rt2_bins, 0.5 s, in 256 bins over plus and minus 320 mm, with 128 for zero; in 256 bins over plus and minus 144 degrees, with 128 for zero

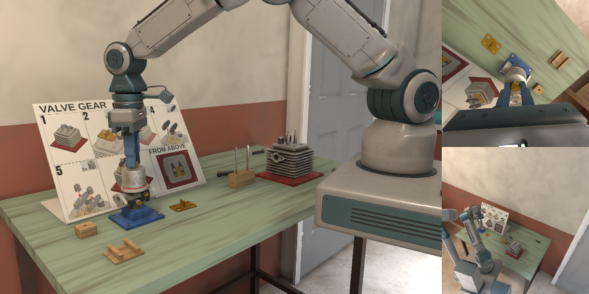R 556 329 142, -1 -1 -100, -51 86 0, 20. Base. Camera -27 839 336, 55 -81 -21, -83 -56 0

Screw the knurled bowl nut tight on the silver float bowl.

0 128 128 128 128 128 155 183 128 128 128
